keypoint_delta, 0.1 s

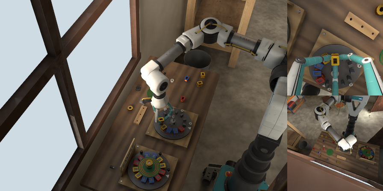R 84 1316 928, 9 100 1, 36 -4 93, 21, tips 0 -17 199, 15 8 199, -14 8 199. Base. Camera 1386, 0 77 64, 100 0 0

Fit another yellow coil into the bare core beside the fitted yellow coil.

R501502500504499513495501485t500509498i488490496m510494496 B500500500
